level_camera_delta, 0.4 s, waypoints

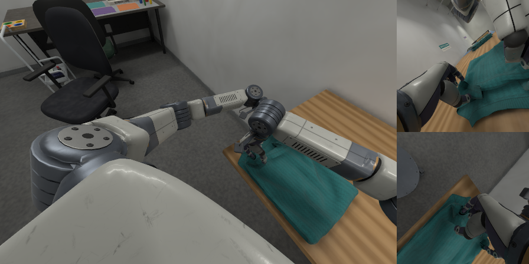R 220 508 247, 52 78 -36, -43 60 68, 26, tips 15 19 124, 15 75 125, 6 44 73, -10 40 66, -22 40 57. L 354 508 333, 45 81 -38, -57 59 57, 25, tips 15 -19 124, 15 -75 125, 6 -44 74, -10 -41 63, -21 -39 59. Base. Head 39 54. Camera 561, 0 81 58, 100 0 0

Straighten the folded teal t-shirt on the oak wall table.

R497493505503500502497t500501500i500499500m500499502r500500500l500500501 L497494505503500502499t500499500i500501500m500500500r500500502l500500500 B500500500
